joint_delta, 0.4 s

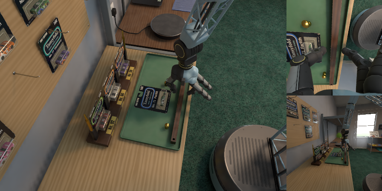R joints -6 56 -16 114 45 19 136, 608 -77 849, -4 0 -100, -100 7 4, 45, tips 0 -35 176, 30 125 157, 0 33 178, -30 125 157. Torso joints 676. Base. Camera 681 560 1700, 10 -56 -82, -99 -15 -2

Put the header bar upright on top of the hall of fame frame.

R506516509493506490494492t500505500i500500500m500495500r500500500 B500500500
